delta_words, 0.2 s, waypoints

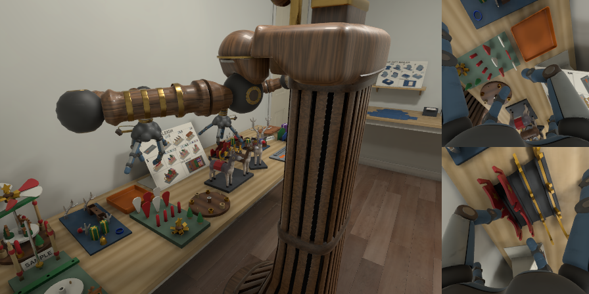R -15 595 1713, -11 99 8, -21 5 -98, 86, tips 0 -53 179, 146 0 157, 0 52 179, -146 0 157. L -327 460 1071, -7 100 7, -94 -8 32, 44, tips 0 32 179, 146 0 157, 0 -31 179, -146 0 157. Base. Camera 711, -1 35 93, 100 2 0

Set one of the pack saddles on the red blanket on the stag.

R right 0 tipaway 0 open 1i500500500m500500500r500500500 L left 45 near 28 ccw 12 close 1t500499499i500500500m500500500r500500500 B500500500
